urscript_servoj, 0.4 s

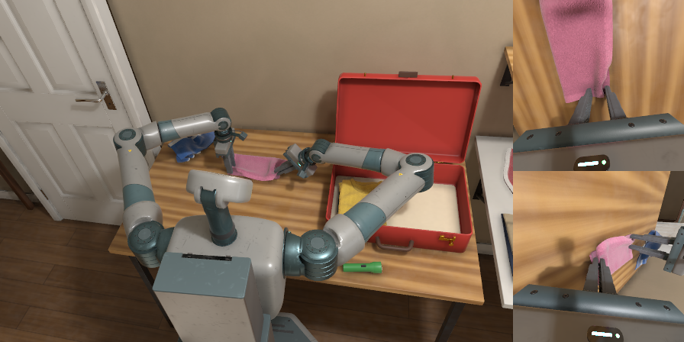R joints 90 45 -101 114 84 -34 -89, 612 -53 790, 26 67 -70, 25 65 72, 4. L joints 95 31 -98 95 93 -84 -31, 638 151 777, 1 0 -100, -100 8 -1, 31. Torso joints 523. Base. Camera -574 -287 2050, 67 18 -72, 15 -98 -11
servoj([1.5722, 0.7934, -1.7618, 1.9949, 1.4709, -0.5965, -1.5525]) # right
rq_move(248) # right
servoj([1.6639, 0.5476, -1.7150, 1.6581, 1.6289, -1.4656, -0.5483]) # left
rq_move(193) # left
set_torso([0.523])
set_base([0.000, 0.000, 0.0000])

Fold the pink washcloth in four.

servoj([1.5731, 0.7927, -1.7616, 1.9937, 1.4741, -0.5979, -1.5534]) # right
rq_move(252) # right
servoj([1.6622, 0.5458, -1.7146, 1.6551, 1.6317, -1.4691, -0.5496]) # left
rq_move(192) # left
set_base([0.000, 0.000, 0.0002])
